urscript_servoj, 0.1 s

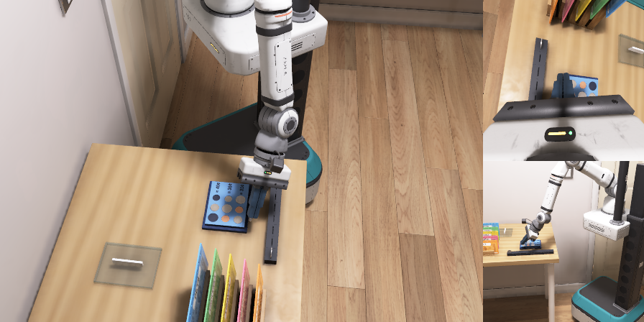R joints -73 53 106 -118 24 -62, 321 568 61, 50 37 -78, 84 -43 33, 0. Torso joints 541. Base. Camera 699 1153 1123, -32 -54 -78, -86 51 0
servoj([-1.2705, 0.9323, 1.8523, -2.0633, 0.4268, -1.0759])
rq_move(255)
set_torso([0.541])
set_base([0.000, 0.000, 0.0000])

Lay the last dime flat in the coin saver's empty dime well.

servoj([-1.2692, 0.9203, 1.8657, -1.8215, 0.4510, -1.4210])
rq_move(254)
